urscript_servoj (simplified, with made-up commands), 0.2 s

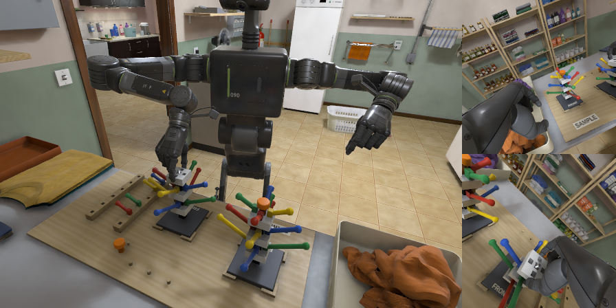R joints 96 48 -103 129 50 -82 93, 416 -163 208, -1 -1 -100, 99 -13 -1, 32, tips 19 15 124, 14 78 125, 6 45 63, -10 42 57, -20 38 54. L joints 114 103 -105 127 102 -46 10, 361 326 313, 15 -39 -91, -93 26 -26, 18, tips 15 -24 124, 16 -70 125, 6 -44 74, -10 -40 66, -22 -39 60. Torso joints 373. Base. Camera 1015 83 644, -86 -12 -50, -15 99 2
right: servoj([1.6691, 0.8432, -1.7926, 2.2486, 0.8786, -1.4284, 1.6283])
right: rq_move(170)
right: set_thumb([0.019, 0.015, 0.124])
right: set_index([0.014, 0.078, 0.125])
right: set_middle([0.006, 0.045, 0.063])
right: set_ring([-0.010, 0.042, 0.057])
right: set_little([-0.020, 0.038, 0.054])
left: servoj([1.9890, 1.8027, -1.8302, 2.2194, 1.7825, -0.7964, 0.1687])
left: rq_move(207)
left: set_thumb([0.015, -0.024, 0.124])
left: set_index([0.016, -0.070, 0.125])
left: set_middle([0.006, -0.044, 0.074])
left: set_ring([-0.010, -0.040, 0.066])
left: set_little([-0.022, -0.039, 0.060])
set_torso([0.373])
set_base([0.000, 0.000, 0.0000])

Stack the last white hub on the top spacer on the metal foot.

right: servoj([1.6663, 0.8454, -1.7942, 2.2495, 0.8741, -1.4270, 1.6293])
right: rq_move(210)
right: set_thumb([0.019, 0.037, 0.120])
right: set_index([0.017, 0.057, 0.121])
right: set_little([-0.021, 0.038, 0.055])
left: rq_move(208)
left: set_index([0.015, -0.070, 0.125])
left: set_ring([-0.010, -0.041, 0.066])
left: set_little([-0.021, -0.039, 0.059])
set_base([0.000, 0.000, -0.0002])
